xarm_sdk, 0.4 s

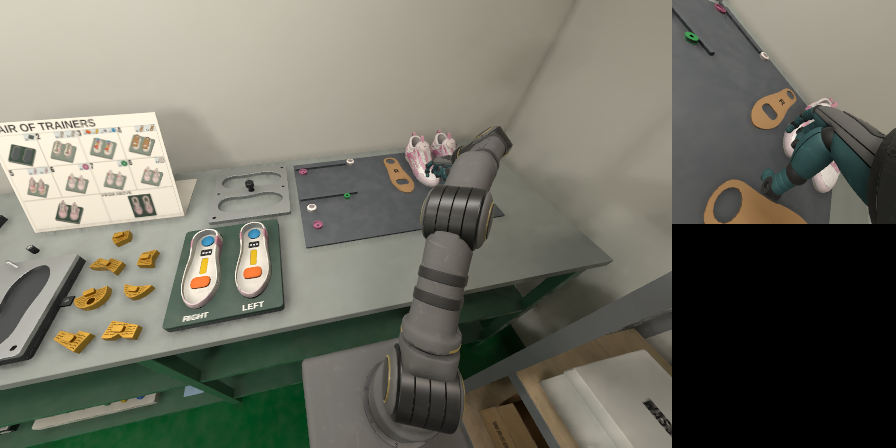R 549 -281 904, 0 3 -100, 99 12 1, 41, tips 12 3 97, 12 77 99, 5 37 62. Base. Head -12 48. Camera 17 142 1391, 65 -14 -74, -21 -98 0
arm.set_servo_cartesian([548.6, -280.8, 903.7, 179.7, -1.5, 96.8])
arm.set_gripper_position(429)
arm.move_thumb(12.2, 3.5, 97.4)
arm.move_index(12.3, 76.7, 99.1)
arm.move_middle(5.2, 36.7, 62.3)
base.move(0.0, 0.0, 0.0)
head.move(-12.0, 48.1)

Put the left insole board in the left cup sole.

arm.set_servo_cartesian([502.4, -368.1, 882.2, 180.3, -0.1, 97.5])
arm.set_gripper_position(460)
arm.move_thumb(12.2, 0.9, 100.2)
arm.move_index(12.5, 77.8, 100.6)
arm.move_middle(5.2, 36.7, 62.6)
